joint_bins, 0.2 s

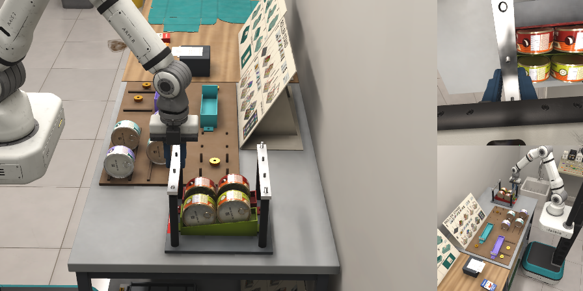R joints 20 28 112 1 40 70, 517 -168 184, 0 1 -100, 100 -1 0, 23. Torso joints 610. Base. Camera 616 -1439 1044, 0 84 -54, 100 0 1

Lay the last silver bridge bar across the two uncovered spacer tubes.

128 129 128 128 127 128 36 128 128 128 128
